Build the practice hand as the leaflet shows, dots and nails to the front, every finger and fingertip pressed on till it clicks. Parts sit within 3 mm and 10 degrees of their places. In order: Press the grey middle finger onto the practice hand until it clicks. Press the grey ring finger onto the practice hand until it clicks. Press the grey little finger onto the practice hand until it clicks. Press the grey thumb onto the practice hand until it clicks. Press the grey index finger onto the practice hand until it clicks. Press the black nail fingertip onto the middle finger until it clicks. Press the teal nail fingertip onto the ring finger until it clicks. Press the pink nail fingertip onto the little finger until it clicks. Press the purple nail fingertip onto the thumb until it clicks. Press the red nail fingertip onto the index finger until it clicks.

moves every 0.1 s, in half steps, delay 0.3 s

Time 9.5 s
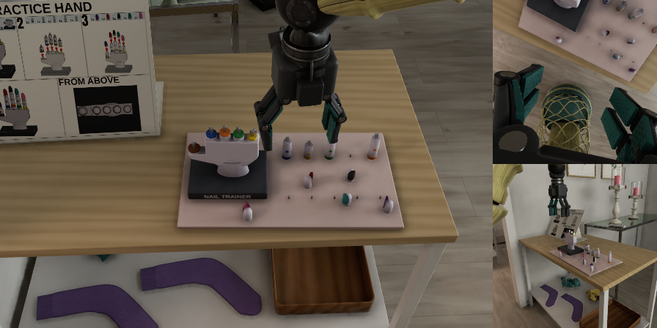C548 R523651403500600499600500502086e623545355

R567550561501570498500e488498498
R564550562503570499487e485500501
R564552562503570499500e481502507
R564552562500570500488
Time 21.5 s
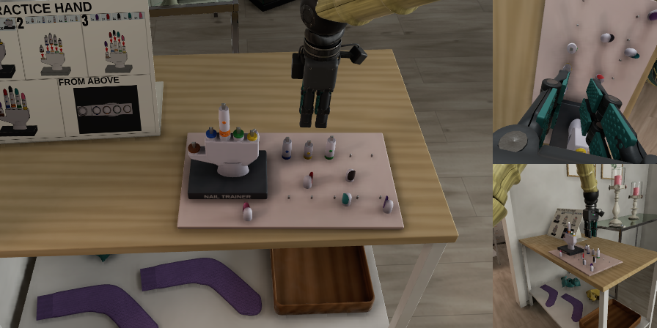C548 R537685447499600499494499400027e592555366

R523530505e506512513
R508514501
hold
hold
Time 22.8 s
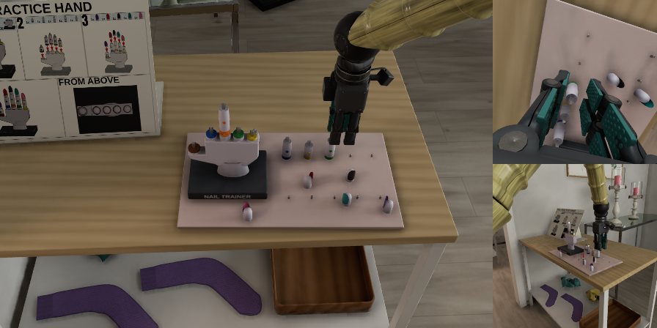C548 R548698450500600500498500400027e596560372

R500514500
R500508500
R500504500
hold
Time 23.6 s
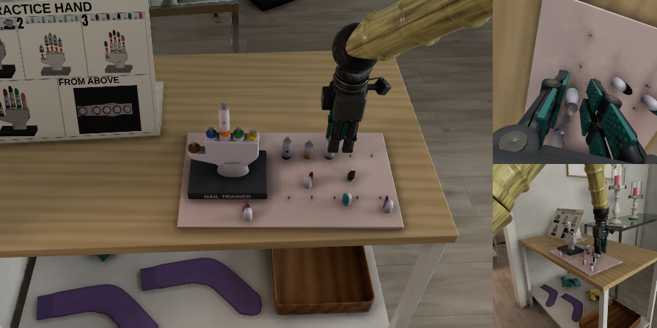C548 R548703450500600500498500400026e595563374

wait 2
R499486497
R499470497e509486490
R490442497e511476478
R481420494e506468468
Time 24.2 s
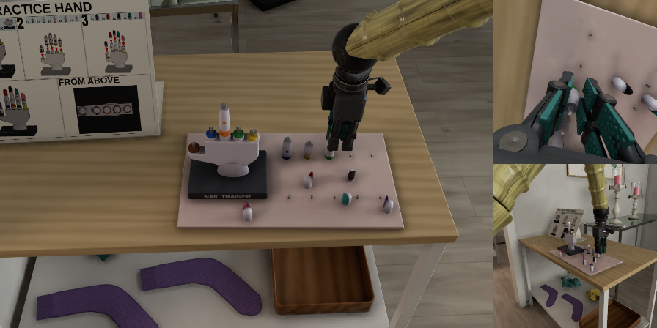C548 R548703450500600500498500400017e595563374

R462408488e496462459
R447402483e484462457
R435406479e474468458
R425412478500500500500e470472461
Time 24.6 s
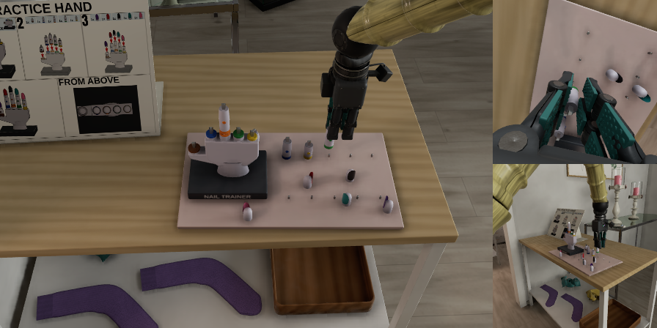C548 R545690449500600501498501400017e596555367

R419420476e465478464
R416422475502500501500e461482464
R412430474e458486468
R410434473e454490473
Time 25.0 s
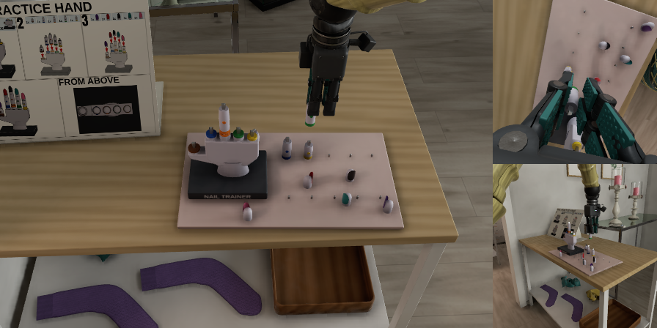C548 R531670444500600501498501400017e590549358

R412448474e453496477
R417466476500498500500e453502483
R437492482e463508492
R459520489e472512502
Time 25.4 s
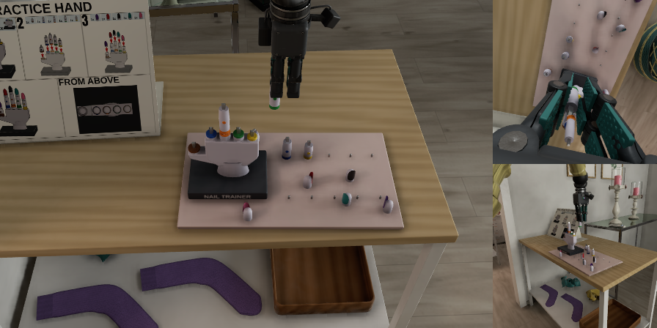C548 R512655439500600502498502400017e580547352

R483548495e482514511
R496562499e488516517
R500552500e493514515
R500534500e495510509
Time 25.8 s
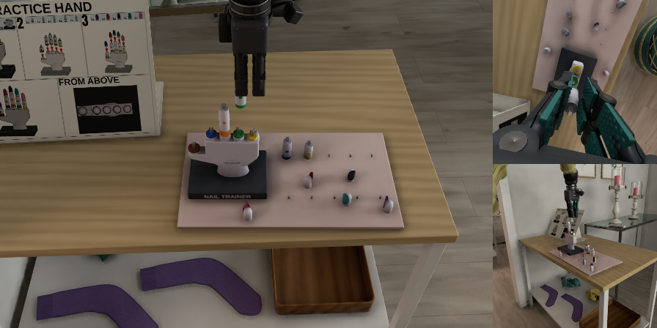C548 R500656435500600502499502400017e573549352

R500514500e497504503
hold
hold
R501502498
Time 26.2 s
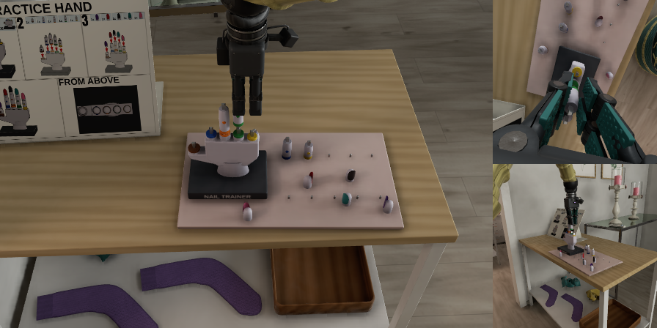C548 R500665435500600502499502400017e571552354

R498506499
R498506499
R500506500
R501508498
R501510498
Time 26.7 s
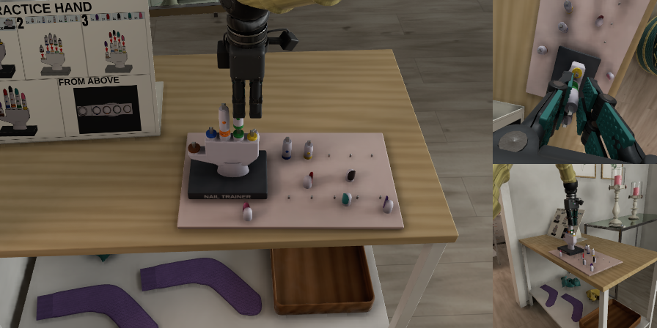C548 R500666435500600502499502400017e571552354

R500514500
R500516500
R500516500
R498516499
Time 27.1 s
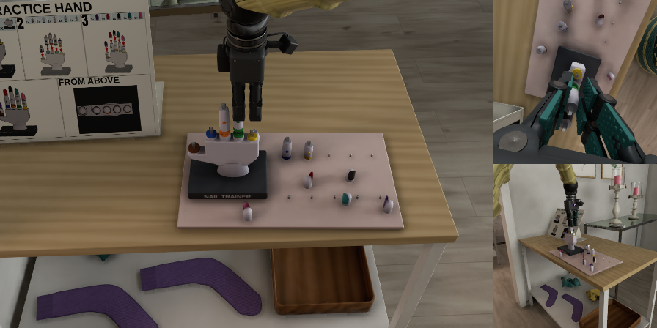C548 R500668435500600502499502400017e570553355

R499518497
R498522499
R500522500
R500520500
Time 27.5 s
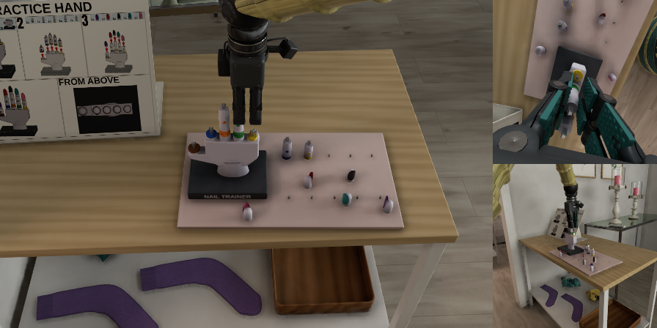C548 R500670435500600502499502400017e570553355

R500512500
R500504500e497502501
R500498500e498500499
R498494499e499498497
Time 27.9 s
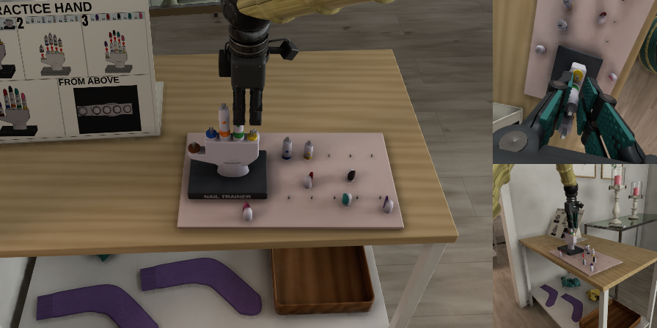C548 R500670435499600502499502400017e570553356

Re499498497
hold
hold
R500494500500500500510
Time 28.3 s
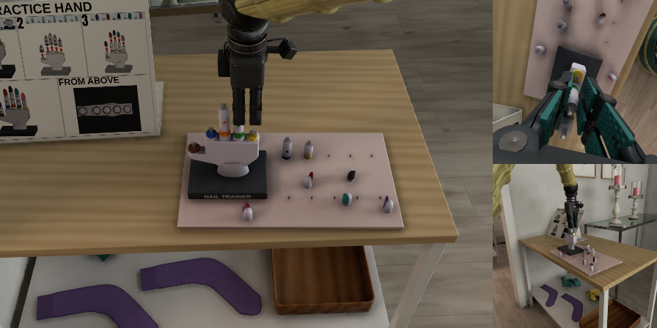C548 R500670435500600502499502400017e570553356

hold
hold
hold
hold
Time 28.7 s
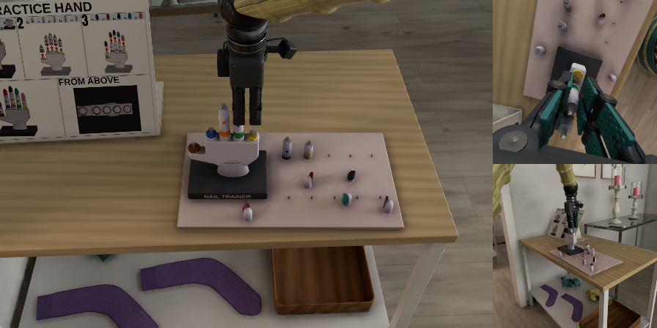C548 R500670436501600502499502400027e570553355

R499500497
hold
hold
hold
